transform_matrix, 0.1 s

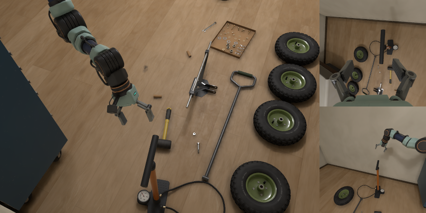R 305 537 819, 24 45 -86, 26 -88 -39, 96. Base. Camera 718 833 1637, -50 -25 -83, -40 92 -4
matrix: 0.935 0.262 0.239 0.305 0.133 -0.884 0.449 0.537 0.329 -0.388 -0.861 0.819; gripper: 0.096
base: 0.000 0.000 0.000

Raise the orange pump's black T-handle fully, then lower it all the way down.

matrix: 0.939 0.204 0.278 0.330 0.049 -0.877 0.478 0.547 0.341 -0.435 -0.833 0.825
